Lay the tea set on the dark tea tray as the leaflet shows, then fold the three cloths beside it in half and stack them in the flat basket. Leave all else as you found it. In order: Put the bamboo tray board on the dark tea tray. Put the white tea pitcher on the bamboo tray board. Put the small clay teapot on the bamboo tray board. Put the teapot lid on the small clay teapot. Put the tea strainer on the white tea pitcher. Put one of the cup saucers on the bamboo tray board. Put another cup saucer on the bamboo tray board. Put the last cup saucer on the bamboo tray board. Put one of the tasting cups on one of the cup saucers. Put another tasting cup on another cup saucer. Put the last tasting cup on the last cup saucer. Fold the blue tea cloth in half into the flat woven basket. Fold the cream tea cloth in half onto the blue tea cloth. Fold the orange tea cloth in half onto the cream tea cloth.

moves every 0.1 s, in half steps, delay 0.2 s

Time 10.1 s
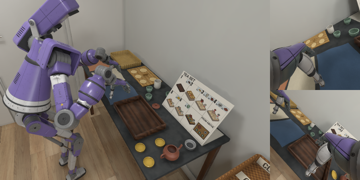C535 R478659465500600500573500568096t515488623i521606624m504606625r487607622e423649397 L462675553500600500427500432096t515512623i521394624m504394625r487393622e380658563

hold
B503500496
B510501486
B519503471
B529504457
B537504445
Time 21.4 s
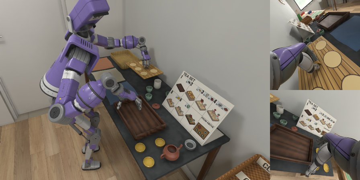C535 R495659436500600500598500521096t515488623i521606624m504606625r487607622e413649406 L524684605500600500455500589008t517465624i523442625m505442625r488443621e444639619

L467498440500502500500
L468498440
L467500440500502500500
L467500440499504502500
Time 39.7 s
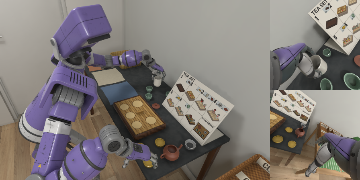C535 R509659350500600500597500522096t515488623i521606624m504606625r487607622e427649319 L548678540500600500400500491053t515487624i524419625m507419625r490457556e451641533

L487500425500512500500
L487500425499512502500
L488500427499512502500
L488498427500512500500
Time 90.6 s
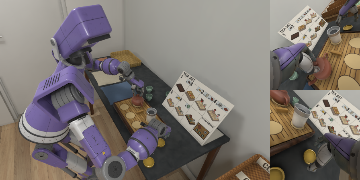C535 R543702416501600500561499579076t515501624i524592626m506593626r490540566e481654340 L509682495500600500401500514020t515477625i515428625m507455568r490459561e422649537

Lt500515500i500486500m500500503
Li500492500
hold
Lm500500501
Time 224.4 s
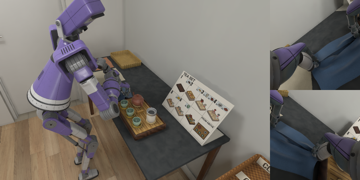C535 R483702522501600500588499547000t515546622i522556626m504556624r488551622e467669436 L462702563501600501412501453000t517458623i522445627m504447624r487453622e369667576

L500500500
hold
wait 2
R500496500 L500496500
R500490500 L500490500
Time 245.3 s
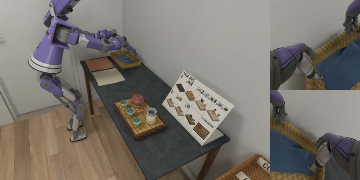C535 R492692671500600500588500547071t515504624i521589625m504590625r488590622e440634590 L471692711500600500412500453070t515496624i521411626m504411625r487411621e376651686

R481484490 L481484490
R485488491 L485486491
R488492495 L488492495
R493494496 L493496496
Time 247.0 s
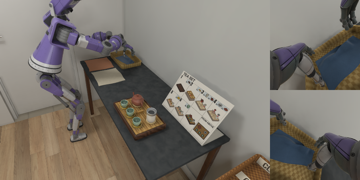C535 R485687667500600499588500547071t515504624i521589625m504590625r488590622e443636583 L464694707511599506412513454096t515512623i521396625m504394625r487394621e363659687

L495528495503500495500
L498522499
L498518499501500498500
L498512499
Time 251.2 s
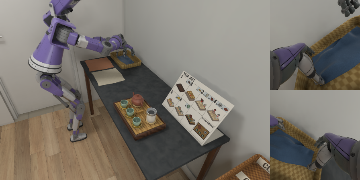C535 R485687667500600500588500547071t515504624i521589625m504590625r488590622e443635583 L465706709518598510414521454096t516509623i521394624m504394625r487394621e361663684

L504500507
L504500507
L506502507
L505502505
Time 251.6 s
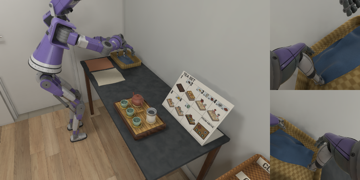C535 R485687667500600500588500547071t515504624i521589625m504590625r488590622e443635583 L466706711518598510414520454096t516509623i521394624m504394625r487394621e362662684

hold
L500500502
hold
hold
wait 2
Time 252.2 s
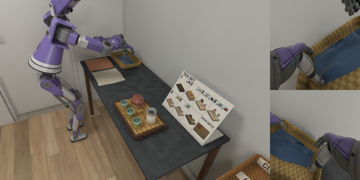C535 R485687667500600500588500547071t515504624i521589625m504590625r488590622e443635583 L467706712518598510414521454096t515509623i521394624m504394625r487394621e363661684

L500502500
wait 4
L500500500t500498501r501501500
L500494500t500489502i500506501m500506500r501507500
L500486500500500500500t500490501i500511501m500512500r500512500
L500476500499500502500t500493501i500512501m500512500r500512500
L500468500497502505500t499497500i500510500m500511500r500505500
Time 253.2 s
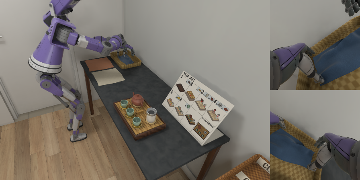C535 R485687667500600499588500547071t515504624i521589625m504590625r488590622e443636583 L467705712518598510414521454091t516503625i521398625m504397625r488398622e363661684

L497464497496502507500t499497500i500505500m500505500r500505500
L494462491494500510500i500503500m500504500r500504500
L489464488495500512500t500498500i500502500m500501500r500506500
L486466487495500512500t501488500i500508500m500505500r500507500
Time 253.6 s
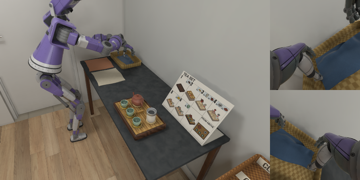C535 R485687667500600500588500547071t515504624i521589625m504590625r488590622e443635583 L466697710513599507413515454072t515497625i521410625m504409625r488409621e364659687

L486470487495500512500t500498500i500501500m500501500r499500500
L488470486492500510500t501489500i500506500m500504500r500498500
L491474488494500510500t500506500i500496500m500498500
L492480492496500507500
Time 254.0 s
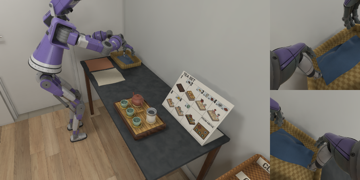C535 R485687667500600500588500547071t515504624i521589625m504590625r488590622e443635583 L463691708506600503412507453063t515491625i521414626m504412625r487413622e365657688

L494486493497500505500
L497492497
L499496496499500502500
hold
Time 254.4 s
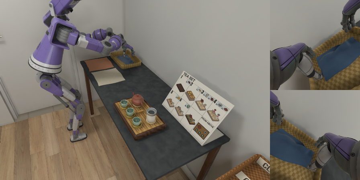C535 R485687667500600500588500547071t515504624i521589625m504590625r488590622e443635583 L461687706501600501412501453070t515496625i521411626m504411625r488410621e366656689

L500500500
hold
R500500498 L500500498
R497500486 L497500488
R493500471 L493502473
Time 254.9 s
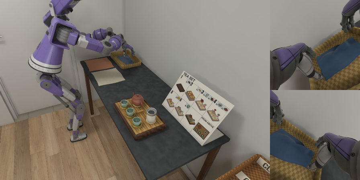C535 R485687667500600500588500547071t515504624i521589625m504590625r488590622e443635583 L461687706500600500412500453070t515496625i521411625m504411625r488410621e366655689

R488500453 L486502454
R482500436 L483500438
R480502427 L480500429
R479502425 L480500427
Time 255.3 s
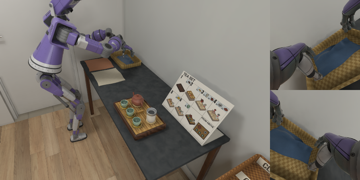C535 R483687660500600500588500547071t515504624i521589625m504590625r488590622e444637576 L459687699501600500412501453070t515496625i521411625m504411625r488410621e365658688

R479502423 L480502427
R479500423e503498421 L480502427
R481500422500502502500 L480500427500502502500e495514481
R480502420 L479502425
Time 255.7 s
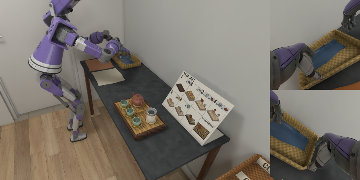C535 R478687643501600500588499547071t515504624i521589625m504590625r488590622e445640558 L454687683501600500412501453070t515496625i521411625m504411625r488410621e362663683

R479502425 L482502426
R479502423 L479502425
R479500423 L479500425
R478500421 L479502423
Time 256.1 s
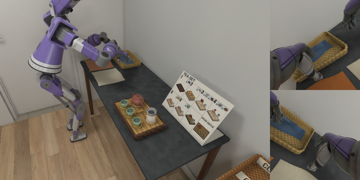C535 R473687627500600500589500546071t515504624i521589625m504590625r488590622e444639541 L450687667500600501411501454070t515496625i521411625m504411625r488410621e361666678

R479500423 L479500425e506510476
R479502425 L480500427e510500491
R479504425 L480502427e511502485
R477504425500502500500 L480504427498502500500
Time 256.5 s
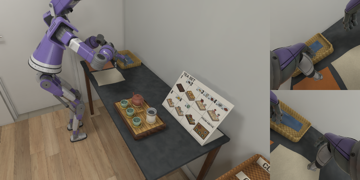C535 R468687608500600500589500546071t515504624i521589625m504590625r488590622e437635520 L444687648500600501411501454070t515496625i521411625m504411625r488410621e362670671

R471512427 L476510428
R465520433 L471516433
R456532441 L465530441
R452542450500500500500 L461542450502500500500
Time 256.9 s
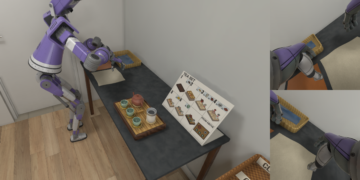C535 R462690592500600500589499545071t515504624i521589625m504590625r488590622e430628506 L439689633500600500411500455070t515496625i521411625m504411625r488410621e361672663

R455548462 L462552462
R462550470e484498485 L468554473e464512497
R475550482500500498500e493506496 L480552484
R490544492 L492544494
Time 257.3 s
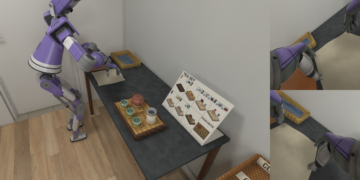C535 R452699583500600501589499545071t515504624i521589625m504590625r488590622e424626500 L431700624501600501411501455070t515496625i521411625m504411625r488410621e354676660

R498534499 L498534499
R500524500 L500522500
R500512500 L500512502
hold
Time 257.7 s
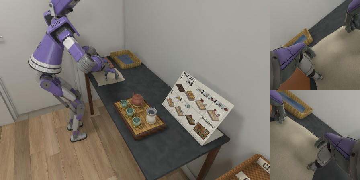C535 R451707582501600500589498545070t515504624i521589625m504590625r488590622e424629501 L430707623501600501411501455070t515496625i521411625m504411625r488410621e351677660

R500500500
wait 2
R500502500 L500502500
R500506500 L500506500
R500508500 L500508500
R500506500 L500508500
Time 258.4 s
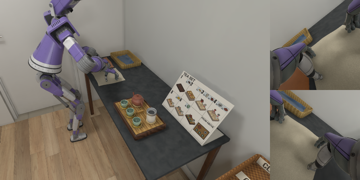C535 R451708582501600501589498545070t515504624i521589625m504590625r488590622e424630501 L430708624501600501411501455070t515496625i521411625m504411625r488410621e351677660

R500506500 L500508500
R500508500 L500508500
R500508500 L500508500
R500506500 L500508500i500501500r500501500
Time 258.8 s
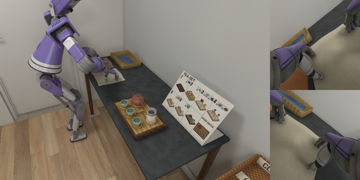C535 R451709582501600500589499545070t515504624i521589625m504590625r488590622e424630501 L430709624501600501411501455070t515496625i521411625m504411625r488410621e350677660

R500506500 L500510500t500493500i500504500m500502500r500506500
Lt501487500i500508500m500504500
L498508500t501484500i500508500m500505500
L498506500t501487500i500505500r500503500
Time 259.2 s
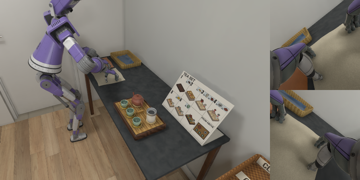C535 R451710582501600500589499545071t515504624i521589625m504590625r488590622e424631502 L430710624501600501411501454070t515497625i521412625m504411625r488412621e350677660

Lt501491500i500502500r500503500
Lt500494500m500505500r500504500
Rt501500501 Lt500496500m500504500r500504500
Lt500497500i500499500
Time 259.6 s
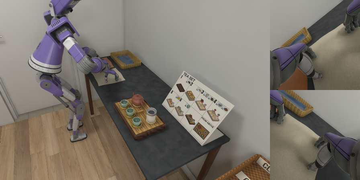C535 R451710582501600500589499545071t515504624i521589625m504590625r488590622e424631502 L430710623500600501411501455061t515492625i521419626m504414625r488419621e350677660

hold
R500508498 Lt500498500i500498500m500502500
Rt501497500i500503500m500503500r500504500
R500508498500500500500t501496500 Lt500499500i500496500m500499500r500497500
R500508498500500502500 Lt500503500i500493500m500496500r500490500
Rt501495500m500502500 Lt500506500i500490500m500493500r500486500
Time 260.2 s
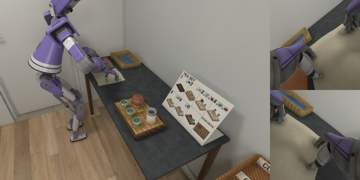C535 R451710583501600500589499545071t515504625i521590625m504590625r488590622e424631502 L430710623501600501411501455062t515493625i521418625m504415625r488421621e350677660

Lm500492501
Rt501494499 Lt500507500m500493501
Rm500503501 Lt500508499m500494500
R500506498 Lt500508499
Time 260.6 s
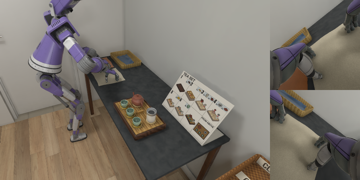C535 R451710583500600501589500546073t515503625i521592625m504591625r487593622e424630502 L430710624501600501411501454070t515494625i521408626m504410625r488409622e350677660

Rt501495499m500504501 Lt500509499m500494500
Lt500508499
R500508498 Lt500508499
Rt500501500m500504501 L500508500t500505499
